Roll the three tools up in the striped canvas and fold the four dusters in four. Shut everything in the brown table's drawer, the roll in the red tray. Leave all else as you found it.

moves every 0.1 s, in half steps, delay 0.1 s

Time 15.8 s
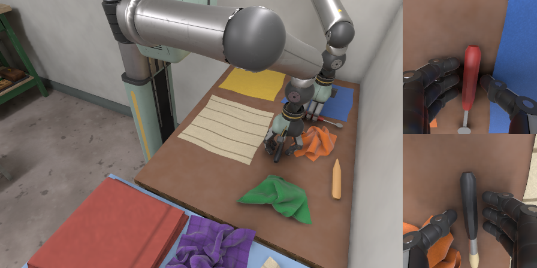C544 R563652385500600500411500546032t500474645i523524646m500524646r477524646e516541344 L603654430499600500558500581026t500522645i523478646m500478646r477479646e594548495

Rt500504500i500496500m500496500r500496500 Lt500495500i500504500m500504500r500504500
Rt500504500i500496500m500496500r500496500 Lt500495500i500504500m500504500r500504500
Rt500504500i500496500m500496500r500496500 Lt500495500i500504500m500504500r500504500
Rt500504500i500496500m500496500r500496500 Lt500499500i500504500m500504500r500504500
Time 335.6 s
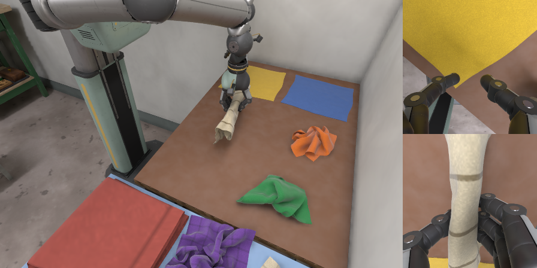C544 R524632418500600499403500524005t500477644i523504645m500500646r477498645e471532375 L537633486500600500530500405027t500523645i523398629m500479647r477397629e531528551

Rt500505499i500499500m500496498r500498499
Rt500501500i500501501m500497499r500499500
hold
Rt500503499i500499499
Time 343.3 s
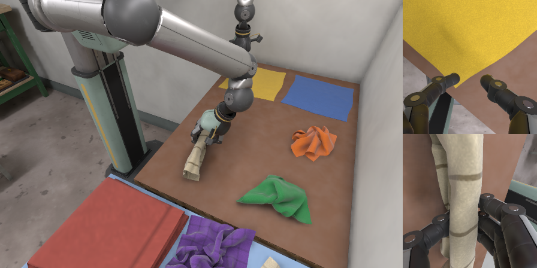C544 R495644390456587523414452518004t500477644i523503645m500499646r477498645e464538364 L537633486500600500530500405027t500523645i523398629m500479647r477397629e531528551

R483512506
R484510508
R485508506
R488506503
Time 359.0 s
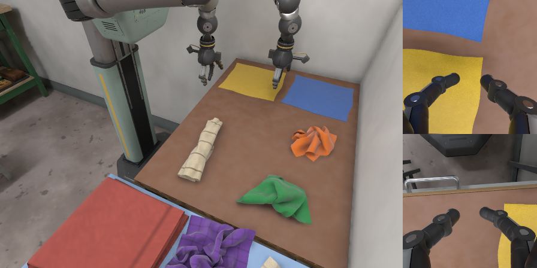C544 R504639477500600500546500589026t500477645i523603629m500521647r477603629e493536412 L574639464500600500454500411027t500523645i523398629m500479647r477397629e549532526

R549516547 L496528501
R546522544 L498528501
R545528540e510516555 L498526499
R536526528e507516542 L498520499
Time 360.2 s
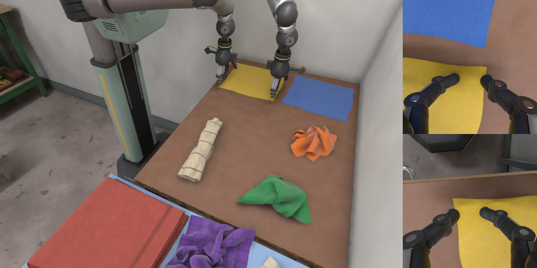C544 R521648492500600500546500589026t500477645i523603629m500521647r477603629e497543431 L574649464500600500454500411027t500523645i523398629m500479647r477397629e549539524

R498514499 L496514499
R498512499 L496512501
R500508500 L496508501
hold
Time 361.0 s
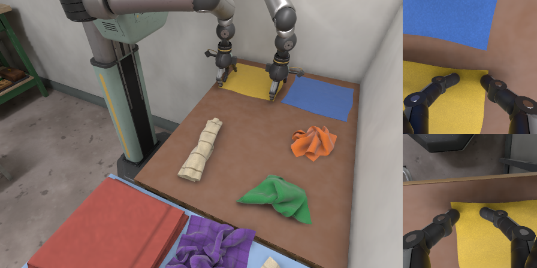C544 R521652492500600500546500589026t500477645i523603629m500521647r477603629e497545432 L574653464500600500454500411027t500523645i523398629m500479647r477397629e549541523

R498500499 L498500501
R498502499 L498502501
R498504499 L496502501
R498504499 L496502499
R498502501 L498504499
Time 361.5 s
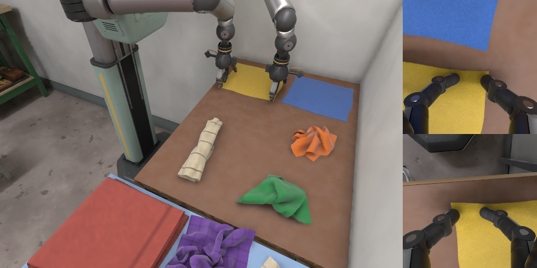C544 R521653492500600500546500589026t500477645i523603629m500521647r477603629e497546432 L574654464500600500454500411027t500523645i523398629m500479647r477397629e549541523

R498504499 L498506499
L498504501
R498502499m500501500
hold
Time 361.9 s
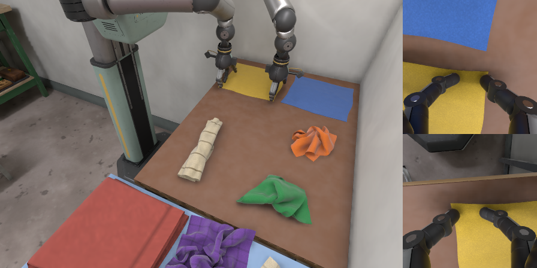C544 R521653492500600500546500589025t500477645i523603629m500520646r477603629e497546432 L574654464500600500454500411026t500522645i523398629m500479647r477397629e549542523

hold
Rt500503500m500497500 Lt500496500m500503500
Rt500504500m500496500 Lt500495500m500505500
hold
Rt500504500m500496500 Lt500495500m500505500
R498504501t500504501m500496501 Lt500495500m500504500
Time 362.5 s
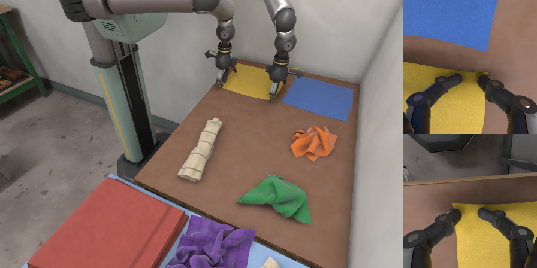C544 R521653492500600500546500589019t500480644i523603629m500518646r477603629e497546432 L574654464500600500454500411018t500519645i523398629m500483646r477397629e549542523

Lt500495500m500504500
R498502499t500504500m500496500 Lt500495500m500504500
Rt500505500m500495500 Lt500495500m500504500
Rt500505500m500495500 L498504501t500495500m500504500
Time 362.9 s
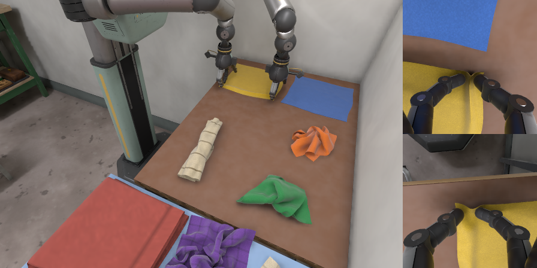C544 R521653492500600500546500589013t500484645i523603629m500514647r477603629e497546432 L574654464500600500454500411008t500513645i523398629m500487646r477397629e549542523

Rt500505500m500495500 Lt500496500m500504500
Rt500505500m500495500 Lt500496500m500504500
R498502501t500505500m500495500 Lt500496500m500504500
Rt500505500m500495500 L496504501t500496500
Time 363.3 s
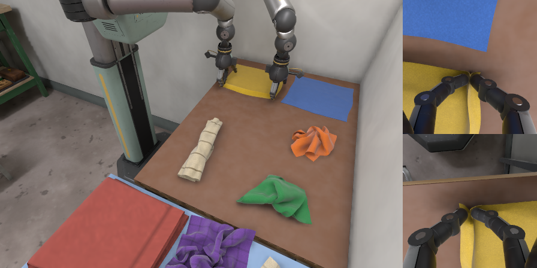C544 R521653492500600500546500589002t500489645i523603629m500509647r477603629e497546432 L574654464500600500454500411001t500509645i523398629m500491646r477397629e549542523

Rt500505500m500495500 Lt500497500m500504500
Rt500505500m500495500 Lt500496498m500505498r500501501
Rt500505500m500494500 Lt500490495i500504504m500515493r500505504
Rt500504498m500493497 Lt500484492i500506505m500523488r500506505
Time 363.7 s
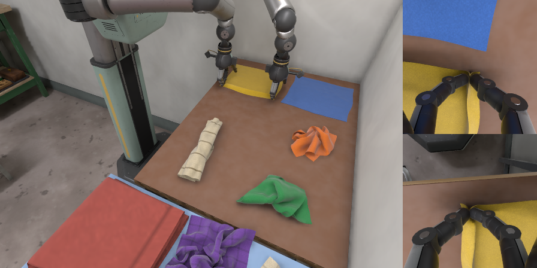C544 R522653492500600500546500589000t500492646i523603629m500506648r477603629e497546432 L574654464500600500454500411000t500509645i523398629m500491647r477398629e549542523

Rt500511495i500497503m500484492r500496504 L498504501t500483492m500524487r500506505
Rt500517491i500494505m500475486r500494505 Li500506505r500506505
Rt500518491i500492506m500475485r500494505 Li500506505r500506505
Ri500493505r500494505 Li500507505r500507505
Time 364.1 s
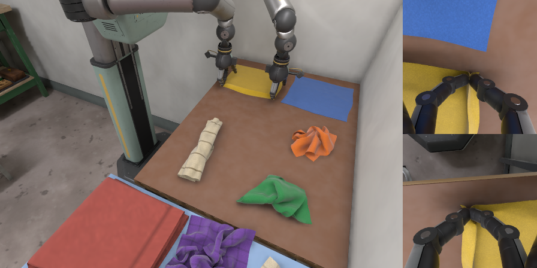C544 R522653492500600500546500589000t500493645i523599632m500504647r477599633e497546432 L574654464500600500454500411000t500508645i523404635m500492646r477405635e549542523

Ri500494505r500494505 Lr500507504
Ri500493504r500493505 Lr500505503
Ri500493504r500493505 Li500505503r500506504
Ri500493504 Li500506503r500507504
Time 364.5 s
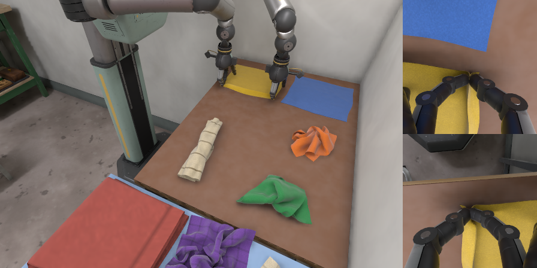C544 R522653492500600500546500589000t500493645i523591638m500504647r477591638e497546432 L574654464500600500454500411000t500508645i523411639m500492646r477412640e549542523

Ri500493504r500495503 Li500506503r500506503
Ri500493504r500497502 Li500505502r500502501
Ri500493504 Li500505502r500502501
Ri500494503r500498501 Li500505502r500503501
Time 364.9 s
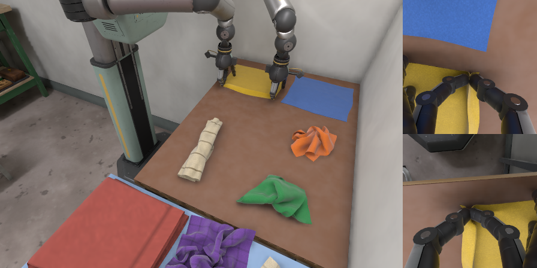C544 R522653492500600500546500589000t500493645i523583643m500504647r477587641e497546432 L574654464500600500454500411000t500508645i523418643m500492646r477418643e549542523

Rr500499500 Lr500502501
Lr500502501
Rr500498501 Lr500502501
Rr500496502
Lr500501500
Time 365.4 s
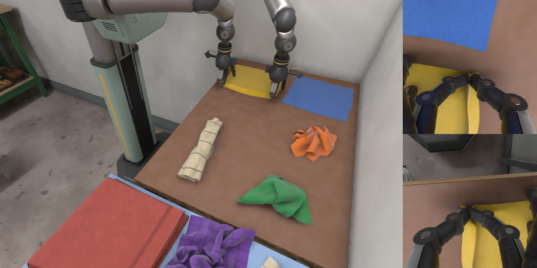C544 R522653492500600500546500589000t500493645i523578645m500504647r477585642e497546432 L574654464500600500454500411000t500508645i523422645m500492646r477421645e549542523

Lr500501500
Rr500497501
hold
R498500501r500497501 L496500501
R498494499r500498501 L496494501
R498482499 L496482499
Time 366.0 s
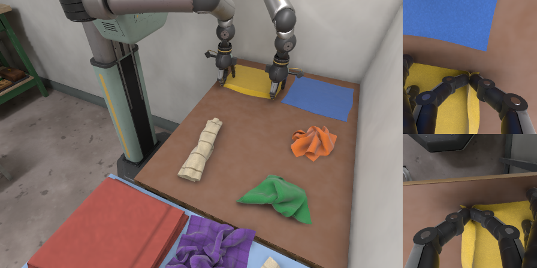C544 R522653492500600500546500589000t500493645i523578645m500505647r477579645e497546432 L573654464500600500454500411000t500508645i523422645m500492646r477423645e549542523

R495470497 L493470498
R494464493 L493462496
R494466491500498500500 L492464494
R491468488 L493466489502498499500
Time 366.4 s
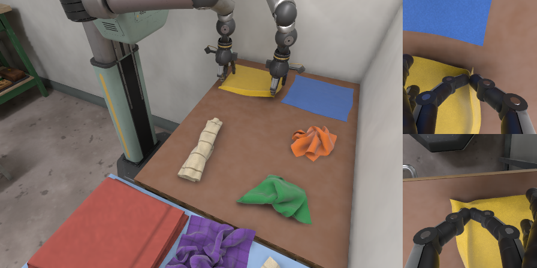C544 R521646491500600500546500589000t500493645i523578645m500505647r477578645e497543430 L573648463500600500454500411000t500508645i523422645m500492646r477423645e549538524

R492468486500498500500 L493468487
R490472484t500512495i500501499m500483491r500501499 L493470487
R491478488i500503498r500503498 L494478491
R494486491t500511495i500505498m500483491r500505498 L494486493
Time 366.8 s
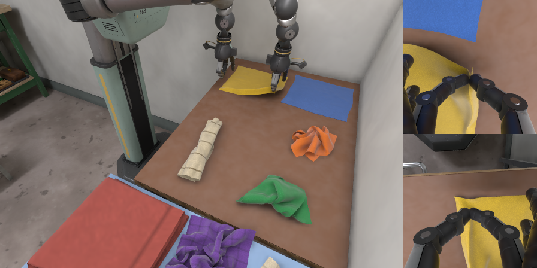C544 R520640488500600500545500589000t500493645i523578645m500505647r477578645e496538426 L572641461500600501455501411000t500508645i523422645m500492646r477423645e548534523

Rt500506497i500496502m500490495r500496502
Rt500502498i500498501m500497498r500499501
Rt500501498i500505497m500497498r500506497
Rt500502498i500512493r500512493
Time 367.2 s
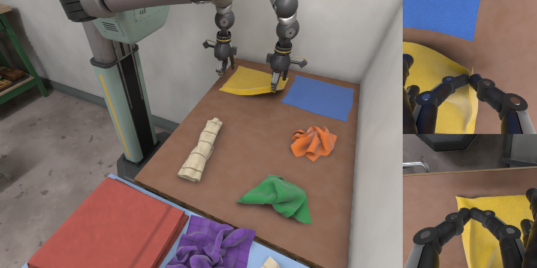C544 R520639487500600500545500589000t500493645i523578645m500506647r477578645e496537425 L572640460500600501455501411000t500508645i523422645m500492646r477423645e548534522

Rm500495497r500511494
Ri500507496m500495498
L496498499
hold
hold
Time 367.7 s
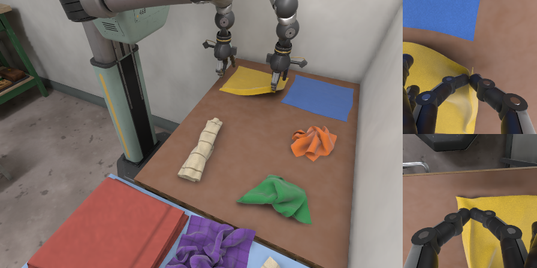C544 R519639487500600500545500589000t500492644i523590638m500506647r477591638e496537425 L571640460500600501455501411000t500508645i523422645m500492646r477423645e548534522

R498504501t500502499m500496498 L498502501
R502510499t500496500i500503498m500502499r500503498 L498506501
R504518499t500485500i500508494m500514500r500508494 L499512504
R506524498t500479500i500511492m500521500r500510492e503508510 L499514504498500501500
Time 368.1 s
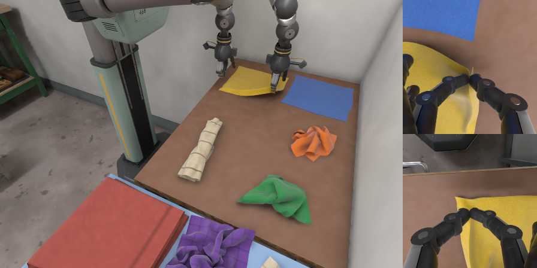C544 R520641487500600500545500589000t500491644i523592637m500507646r477592638e496538425 L571642460500600501455501411000t500508645i523422645m500492646r477423645e548534522

R508526498500502500500t500481500m500520501r500509492e503512512 L500516506
R508524498t500488500i500506495m500512500r500506495 L500514506
R504520499i500502498 L499512504
R501514498t500498500m500501500 L499508502
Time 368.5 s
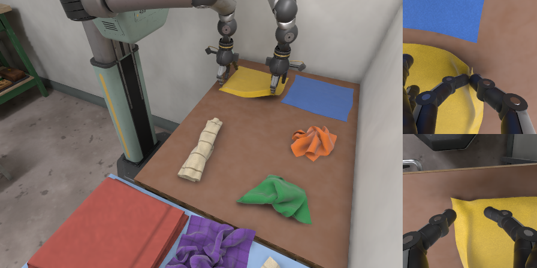C544 R522647487499600500546500589037t500472645i523602630m500527647r477602629e497541427 L572645462500600500455500411000t500508645i523422645m500492646r477423645e549536523

hold
Rt500501500m500499500
L496498499
hold
Rm500499500
R499502498
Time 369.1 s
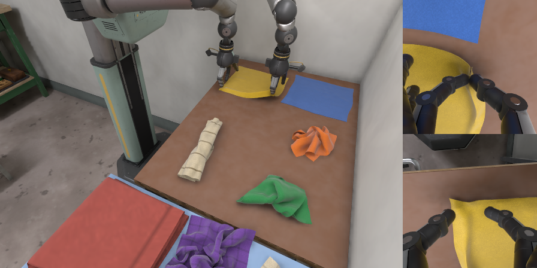C544 R522648487500600500546500589038t500472645i523603629m500527647r477603629e497542427 L572646462500600500455500411000t500508645i523422645m500492646r477423645e549537523

R499506498
R500510500
R500514500
R499512498
